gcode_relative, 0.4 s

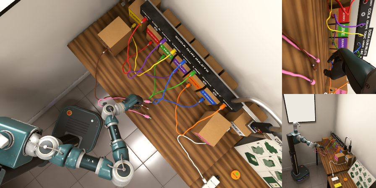R 390 -481 82, -2 -72 -69, 99 -10 9, 14, tips 15 26 125, 15 67 126, 6 44 74, -10 41 66, -21 40 59. Base. Camera 343 -493 1338, 8 2 -100, 33 -94 1

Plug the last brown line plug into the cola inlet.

G91 G1 X-1.1 Y-5.3 Z-22.6 A-0.2 B-1.9 C0.1 S14.5
